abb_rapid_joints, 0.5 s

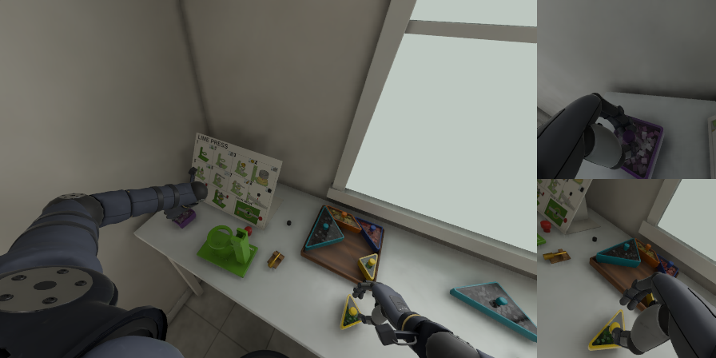R joints 34 63 -81 131 9 -44 80, 363 -135 978, -4 30 -95, 97 25 4, 34, tips 15 22 124, 23 71 125, 6 72 125, -10 40 66, -22 39 59. L joints 43 59 -74 77 36 -87 158, 456 569 915, 23 21 -95, 55 -83 -5, 12, tips 16 -32 124, 24 -58 126, 7 -59 125, -9 -40 62, -21 -39 56. Torso joints 881. Base. Camera 126 32 1596, 66 28 -69, 39 -92 0
T_ROB_R: MoveAbsJ [33.5,63.5,-80.6,130.7,8.9,-44.1,80.5], vmax, fine, tool0;
T_ROB_R: g_MoveTo 34.4;
T_ROB_R: Set_thumb [15.1,21.9,124.3];
T_ROB_R: Set_index [23.1,71.0,124.9];
T_ROB_R: Set_middle [6.1,71.6,125.0];
T_ROB_R: Set_ring [-10.2,40.2,65.6];
T_ROB_R: Set_little [-21.6,39.1,59.3];
T_ROB_L: MoveAbsJ [42.6,59.5,-73.9,76.6,36.1,-87.0,158.4], vmax, fine, tool0;
T_ROB_L: g_MoveTo 11.8;
T_ROB_L: Set_thumb [15.7,-32.0,124.4];
T_ROB_L: Set_index [23.9,-58.1,125.8];
T_ROB_L: Set_middle [6.6,-59.5,125.1];
T_ROB_L: Set_ring [-9.5,-40.0,61.9];
T_ROB_L: Set_little [-20.7,-39.4,55.8];
Set_torso [881.0];
Set_base [0.0,0.0,0.0];

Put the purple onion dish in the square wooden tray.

T_ROB_R: MoveAbsJ [33.4,63.6,-80.6,130.7,8.7,-44.1,80.5], vmax, fine, tool0;
T_ROB_R: g_MoveTo 34.2;
T_ROB_R: Set_thumb [15.2,21.6,124.3];
T_ROB_R: Set_middle [6.0,71.9,125.0];
T_ROB_R: Set_ring [-10.2,40.3,65.7];
T_ROB_R: Set_little [-21.1,39.0,58.6];
T_ROB_L: MoveAbsJ [43.7,61.8,-72.8,80.5,36.8,-89.8,157.7], vmax, fine, tool0;
T_ROB_L: g_MoveTo 0.3;
T_ROB_L: Set_thumb [17.3,-50.5,118.1];
T_ROB_L: Set_index [21.9,-48.5,121.7];
T_ROB_L: Set_middle [5.8,-50.8,121.3];
T_ROB_L: Set_ring [-10.4,-40.8,57.0];
T_ROB_L: Set_little [-20.8,-40.0,52.9];
